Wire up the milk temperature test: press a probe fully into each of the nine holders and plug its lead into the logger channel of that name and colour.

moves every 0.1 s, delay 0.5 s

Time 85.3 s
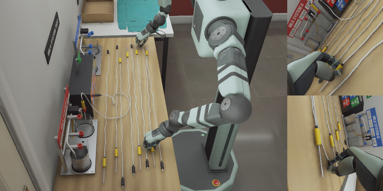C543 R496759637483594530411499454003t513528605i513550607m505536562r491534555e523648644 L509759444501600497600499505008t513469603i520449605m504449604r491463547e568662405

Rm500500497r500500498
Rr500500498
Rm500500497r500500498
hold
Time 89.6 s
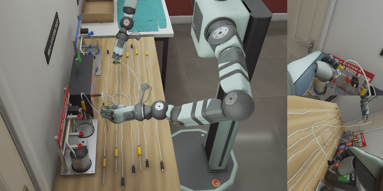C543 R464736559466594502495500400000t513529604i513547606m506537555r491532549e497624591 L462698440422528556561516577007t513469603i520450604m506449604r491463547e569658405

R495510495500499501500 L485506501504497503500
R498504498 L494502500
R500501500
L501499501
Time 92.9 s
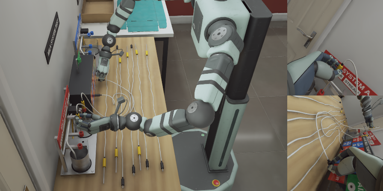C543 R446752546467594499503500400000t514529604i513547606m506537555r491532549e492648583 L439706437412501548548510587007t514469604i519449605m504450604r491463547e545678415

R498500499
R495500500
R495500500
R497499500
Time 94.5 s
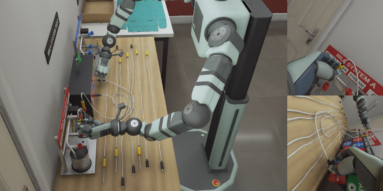C543 R446752546467594499503500400000t514529604i513547606m506537555r491532549e492649583 L439714437412501548548510587007t513469604i519449605m504450604r491463547e543683419

R516499501 L501496501t500502500i500498500m500498500
R514500501 L500495502t500502500
R509500501 L500495502t500502500r500501501
L500496502t500503500m500499500r500501504
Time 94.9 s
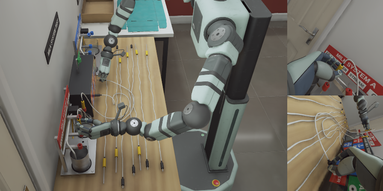C543 R448752546466594499503500400000t514529604i513547606m506537555r491532549e492647583 L439714437412501548548510587011t514471604i519447605m504449605r491463547e543682418

R502499501 L500497501m501499500
Lr500501504
Lt499501500m501499500r500501504
Lr500501504
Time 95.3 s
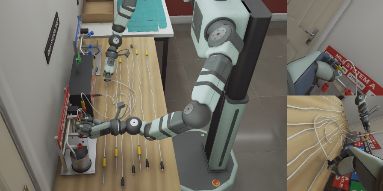C543 R454752546466594500503500400000t514529604i513547606m506537555r491532549e492644582 L439713437412501548548510587014t513473604i520446605m504447605r491463547e543682418

Lt499500501i500501500m500501501r500501504
Lt500497501i500504500m500504501
hold
Lt500495500i500505500m500506500
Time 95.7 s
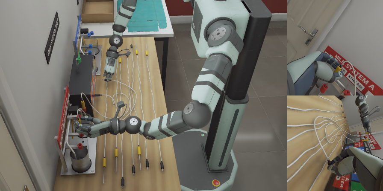C543 R454752546466594499503500400000t514529604i513547606m506537555r491532549e492644582 L438712438412501548548510587017t513476604i520445605m505446605r491465551e543681418

Lt500494500i500505500m500506500
Lt500498500i500505500m500506500
Lt502483494i499507497m499508496r500500499
Lt504467482i497514493m498515490r500500497
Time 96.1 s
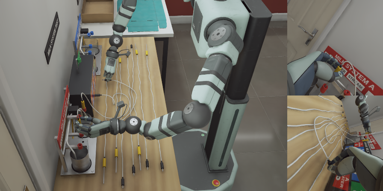C543 R454752546466594499503500400000t514529604i513547606m506537555r491532549e492644582 L438712437412501548548510587015t513475605i520447605m506447606r491466555e543681418

Lt507457471i496520489m498521485
hold
Li496522489m495522486r500500498
Lt506460473r500500498
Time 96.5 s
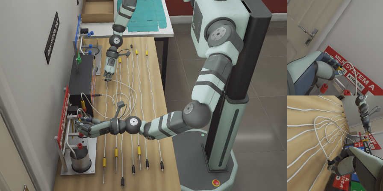C543 R454752546466594499503500400000t514529604i513547606m506537555r491532549e492644582 L438712437412501548548510587010t513473605i520451606m506451607r491466555e543681418

Lm498523485r500500498
R499499501
R491498502500498500500 L502501501r500499498
R483498503500496500500 L502503501
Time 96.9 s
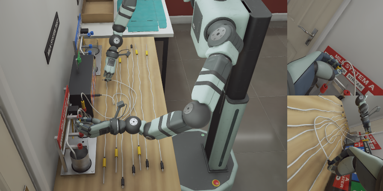C543 R454752546467594499503500400000t514529604i513547606m506537555r491532549e492644582 L438712438412501548548510587005t513469604i520451605m506451605r491466553e543681418

R484498503500497500500 L501505501
R489499502500498500500 L502508502r500499498
R492499501 L502513502
R493499500 L502517501
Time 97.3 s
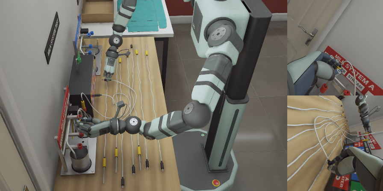C543 R453752546467594499503500400000t514529604i513547606m506537555r491532549e492644582 L438712438412501548548510587005t513469604i521452605m505451605r491466551e543681418

R494500500 L502519501
R496500500 L502517501
L502516502
L503514502
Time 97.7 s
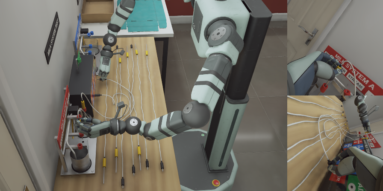C543 R447752547467594498508500400000t514529604i513547606m506537555r491532549e492647583 L438713438412500548547510587005t513469604i521451605m505451605r491465548e543682419

L503513502
L503513502
L503511502
hold
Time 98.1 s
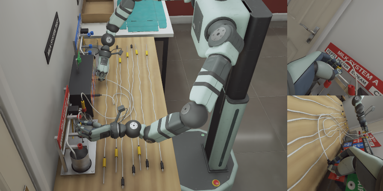C543 R446752547467594498508500400000t515529604i513547606m506537555r491532549e492649584 L438718438412500548547510587005t513469604i521451605m505451606r491464548e541685421

Lt506461474i494523488m498524485r500499499
hold
hold
R501499501 L502507501
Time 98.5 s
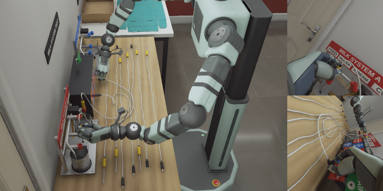C543 R446752547467594498508500400000t515529604i513547606m506537555r491532549e492649584 L438721438412500548547510588005t513469604i521451605m505451606r491464548e541687423

R504499501 L501508501
R506499501 L501508501
R506499500 L501507501
R504501497
R500502495
R497502496
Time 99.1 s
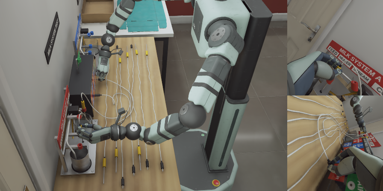C543 R446752547467594498508500400000t514529604i513547606m506537555r491532549e492649584 L438721438412500548547510588005t513469604i521451605m506451606r491463547e541688423

R495501498
R495500499 L502507502
R496499500
hold
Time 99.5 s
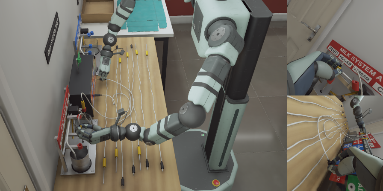C543 R448752547467594498508500400000t514529604i513547606m506537555r491532549e492648583 L438722438412500548547510588005t514469604i521451605m506451606r491463547e540688423

R499500500
R499500500
hold
hold
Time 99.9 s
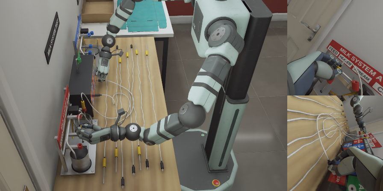C543 R446752545467594498508500400000t514529604i513547606m506537555r491532549e492649583 L438722438412500547547510588005t514469604i521451605m506451606r491463547e540688423

hold
hold
R499500500
hold
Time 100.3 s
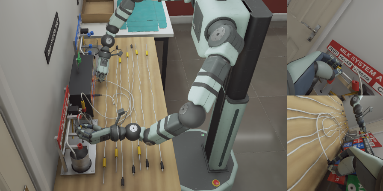C543 R445752545467594498508500400000t514529604i513547606m506537555r491532549e492650583 L438722438412500547547510588005t514469604i521451605m506451606r491463547e540688423

hold
R497499500 L502504502t503469483i496519491m498519489
R495499501 L502502502t501489496i498507498m499507497e503501499
R494499502 Lt501500500i501500500m499500500
R494499502 L502502501t501500500i502500500m500499500
R495499501 L504501500t500500499
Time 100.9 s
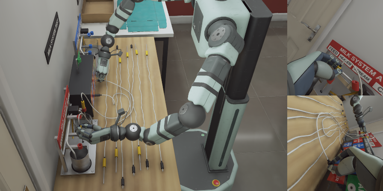C543 R445752545467594498508500400000t514529604i513547606m506537555r491532549e492650583 L438722438412500547547510588005t514469604i521451605m506451606r491463547e540688423

L508499499t500500499i500500499m500500499
R497500500 L515497496t500502499i500499499m500498499
R497500499 L520494494t500507500i500495499m500495499r500501502
L521493493t499507501r500502505
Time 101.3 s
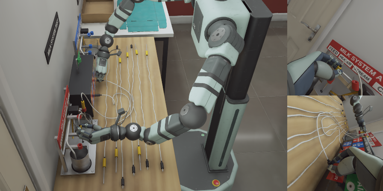C543 R444752545467594498508500400000t515529604i513547606m506537555r491532549e492651583 L438722438412501548548510587009t514471604i521449606m505449606r491463547e541688423

L518494494t499505501i499497500m500497500r500502506
L511496497r500502506
Lr500501504
Lr500500503
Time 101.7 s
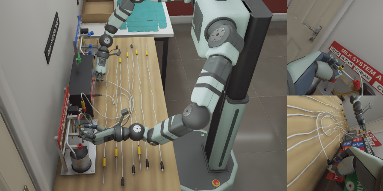C543 R443752545467594498508500400000t515529604i514547606m506537555r491532549e492651583 L443721436412502548548510587011t514472603i521448605m506448606r491463547e543687421

hold
hold
hold
L499500500
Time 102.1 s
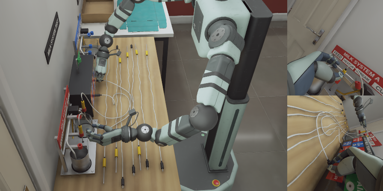C543 R443752545467594498508501400000t515529604i514547605m506537555r491532549e492651583 L449719434412501548548510587021t513478604i520444605m506444605r491466553e548683417

hold
hold
hold
R500500500t500513496i502488496
R502500501t500502499i500498499
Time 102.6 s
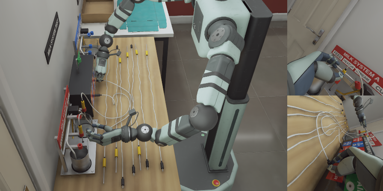C543 R443752545467594498508501400000t515529604i514547605m506537555r491532549e492651583 L449719434412501548548510587021t513478604i520444605m506444605r491466555e548683417

R503501501t500499500i500501500 L500500501
R504501501
R508501501t501500500i500501500
R512501501499501501500t501500500i500501500
R511501501t501498500i500502500
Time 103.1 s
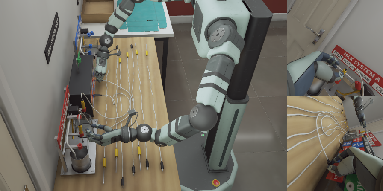C543 R443752545467594498508500400001t515528605i514547606m506537555r491532549e492651583 L449720434412501548548510587021t513478604i520444605m506444605r491466555e548683417

R507500501t501498499
R504500501t500499500i499503500m500500501r500500501
Rt499501500m500499503r500501503
Rt498502500m500498503r500501504
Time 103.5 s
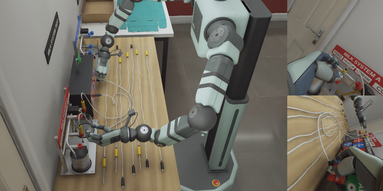C543 R445753545467594498507500400004t514526605i513549606m506537555r491532549e492650583 L448720434412501548548510587021t513478604i520444605m506444605r491466555e548683417

Rm500499503r500501504
Rr500501504
Rt499501500m500500502
R502499501m500500502
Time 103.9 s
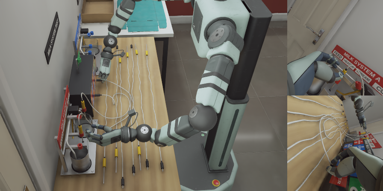C543 R448753545466594498507500400007t515524604i513551606m506537555r491532549e492648582 L448720434412501548548510587021t513478604i520444605m506444605r491466555e548683417

R503499502
hold
Rm500501501
hold
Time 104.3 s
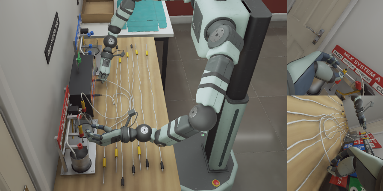C543 R448753545466594498507500400005t513526604i513552606m506535559r491533554e492648582 L448720434412501548548510587021t513478604i520444605m506444605r491466555e548683417

hold
Rt500503500i501495500m500501502
Rt500505500i501494500
Ri501493500
Rt500505500i501493499
Rt500503499i500496498
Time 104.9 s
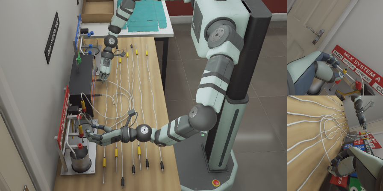C543 R448753546466594498507500400004t513527604i513552606m506536561r491534555e492648583 L448720434412501548548510587021t513478604i520444605m506444605r491466555e548683417

Rt501510496i502490495m500500498r500500499
Rt502520492i504481491m500500497r500500497
Rt502522491i504478490
Ri504480491m500500497
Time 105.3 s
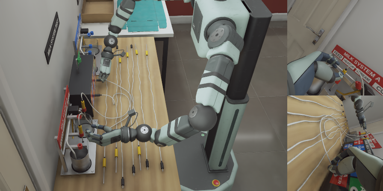C543 R448753546466594498507500400000t513530605i514547606m506537563r491534555e492648583 L448720434412501548548510587021t513478604i520444605m506444605r491466555e548683417

R501498500500500500500t501514495i502487495m500500497r500500498
R501498500t500508497i501492497r500500498
Rm500500497r500500498
Rt501510497i499492497r500500498
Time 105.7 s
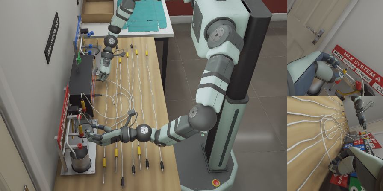C543 R448753546466594498507500400000t513533604i514543604m506537561r491534553e492648583 L448720434412501548548510587021t513478604i520444605m506444605r491466555e548683417

Rt502510497i501493497
Rt502504499i500499499m500500502r500500501
Rt500497500i498507500m500500505r500500505
Rt500493500i497511501m500500506
